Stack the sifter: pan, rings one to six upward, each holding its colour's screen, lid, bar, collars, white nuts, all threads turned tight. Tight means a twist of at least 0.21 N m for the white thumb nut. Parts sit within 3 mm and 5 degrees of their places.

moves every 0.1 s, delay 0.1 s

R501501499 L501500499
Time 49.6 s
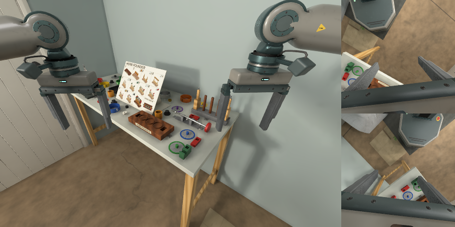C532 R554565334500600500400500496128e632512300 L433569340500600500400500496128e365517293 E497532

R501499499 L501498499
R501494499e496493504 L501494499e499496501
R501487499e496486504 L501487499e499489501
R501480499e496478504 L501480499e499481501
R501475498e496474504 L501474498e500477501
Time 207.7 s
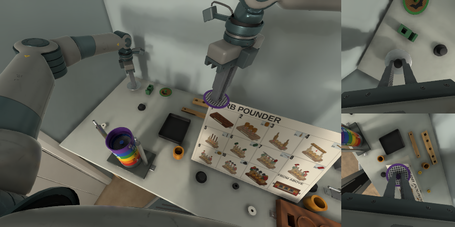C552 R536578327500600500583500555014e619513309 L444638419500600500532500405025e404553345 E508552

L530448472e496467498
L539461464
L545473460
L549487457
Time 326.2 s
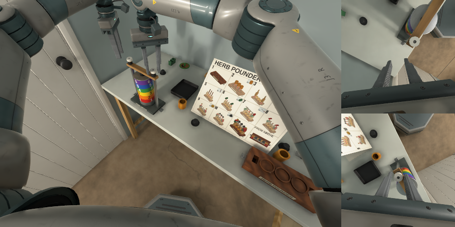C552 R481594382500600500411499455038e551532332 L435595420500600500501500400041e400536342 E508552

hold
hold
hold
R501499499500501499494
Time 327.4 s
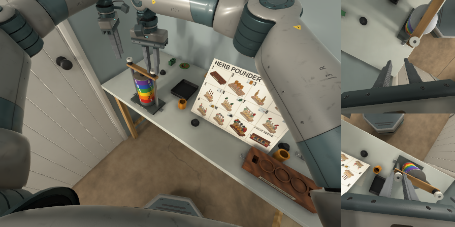C552 R481594382500600500415500553026e550529332 L435595420500600500501500400041e400537342 E508552

R501499499500569500500
R501499499500569500500
R501499499500570500500e493493498
R501499499500570500500
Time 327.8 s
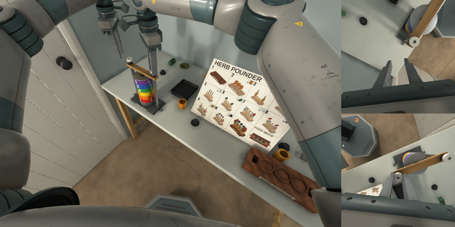C552 R481594382500600500484500599026e550526331 L435595420500600500501500400041e400537342 E508552

R501499499500569500500
R501499499500569500500
R501499499500569500500
R501499499500569500500
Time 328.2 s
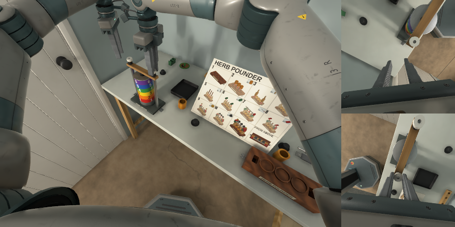C552 R481594382500600500563500577026e549523330 L435595420500600500501500400041e400536342 E508552

R501499499500569500500
R501499499500569500500
R501499498500569499500
R501499498500571499500
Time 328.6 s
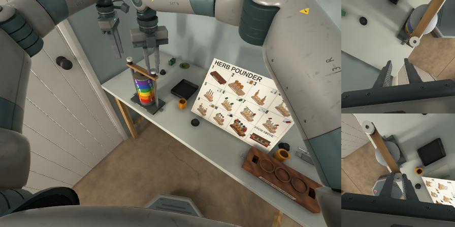C552 R481594383500600500600500504027e548520329 L435595420500600500501500400041e400536342 E508552

R501499498500488501500
hold
hold
hold
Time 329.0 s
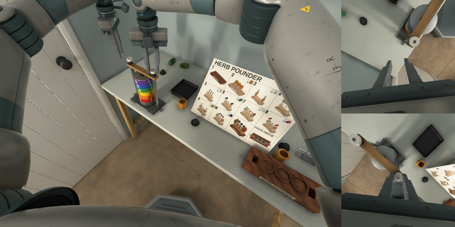C552 R481594382500600500599500511027e549521330 L435595420500600500501500400041e400536342 E508552

hold
R501499499500500500490
R501499499500500500490
R501499499500501500490
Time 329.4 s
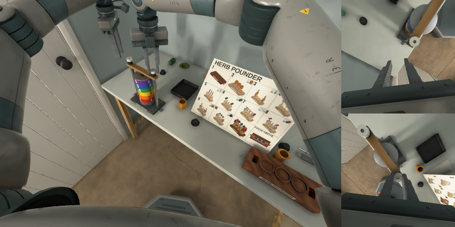C552 R481594383500600500599500515026e549521330 L435595420500600500501500400041e400536342 E508552

R501499499500503500500
R501499499500506500500
R501499499500509500500
R501499499501509500500
R501499499501507500500
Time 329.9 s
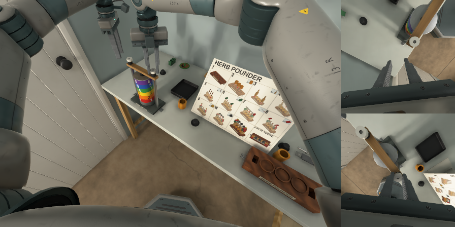C552 R481594383500600499600500509026e549521330 L435595420500600500501500400041e400536342 E508552

hold
hold
hold
R501499499500501500515
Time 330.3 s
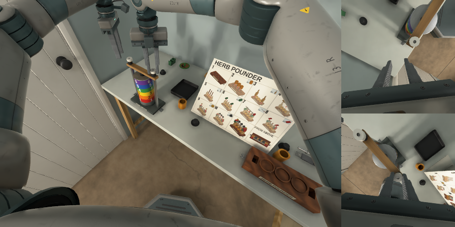C552 R481594383500600500600500506026e549520330 L435595420500600500501500400041e400536342 E508552

hold
R501499498
hold
R501496498
R501485498
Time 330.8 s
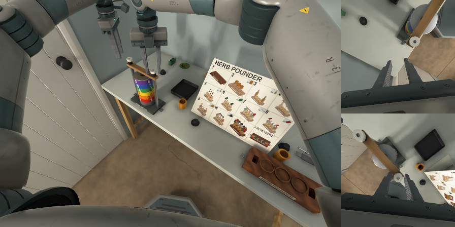C552 R481594382500600500600500505041e549520329 L435595420500600500501500400041e400536342 E508552

R503473499
R512463500
R523461503
R534464505
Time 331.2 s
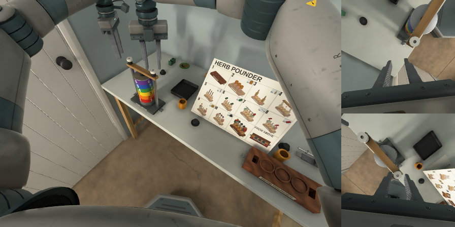C552 R483585383500600500600500505041e551515328 L435595420500600500501500400041e400536342 E508552

R539472506500500500529
R537479505
R529485503
R517491501
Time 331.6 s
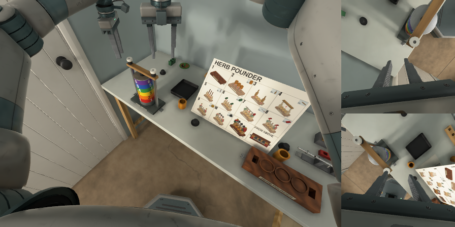C552 R495575385500600500600500505070e559511327 L435595420500600500501500400041e399536342 E508552

hold
hold
hold
hold
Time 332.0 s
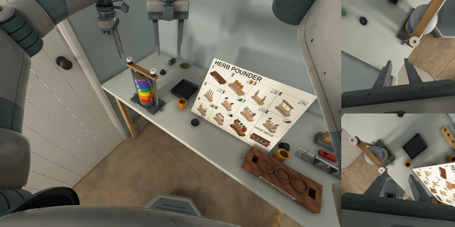C552 R498574386500600500600500505070e561510327 L435595420500600500501500400041e400536342 E508552

hold
hold
hold
hold
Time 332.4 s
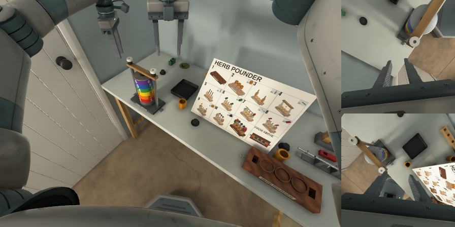C552 R498574386500600500600500505070e561510327 L435595420500600500501500400041e400536342 E508552

hold
hold
hold
hold
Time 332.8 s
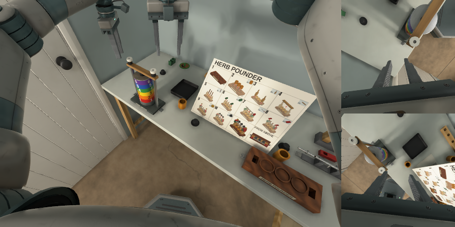C552 R498574386500600500600500505070e561510327 L435595420500600500501500400041e400536342 E508552

done
